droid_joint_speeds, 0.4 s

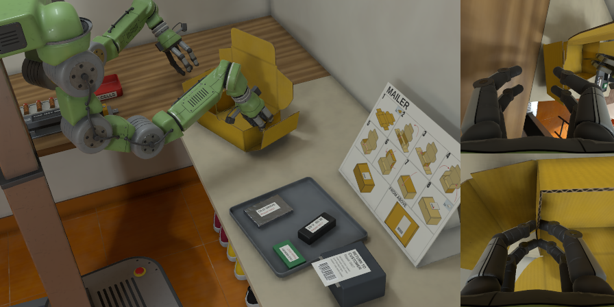R joints -12 -4 47 65 31 -98 -62, 614 -78 72, 44 12 -89, -25 97 0, 0, tips 18 -6 146, 18 7 146, -18 6 145, -18 -5 145. L joints 33 -17 84 35 80 -123 118, 521 305 130, 34 -49 -80, 8 -83 55, 50, tips 18 33 147, 18 -33 146, -18 -33 146, -18 33 146. Torso joints 708. Base. Camera -62 -1528 1134, 29 75 -59, 90 -42 -10

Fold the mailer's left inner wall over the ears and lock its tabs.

[0.00, 0.00, 0.00, 0.00, 0.00, 0.00, 0.00, 1.00, 0.000, 0.000, 0.000, 0.000, 0.000, 0.000, 0.000, 0.000, 0.000, 0.000, 0.000, 0.000, -0.13, -0.09, -0.19, 0.08, -0.10, 0.31, -0.20, 0.60, 0.000, 0.000, 0.000, 0.000, 0.000, 0.000, 0.000, 0.000, 0.000, 0.000, 0.000, 0.000, 0.000, 0.000, 0.000, 0.000]
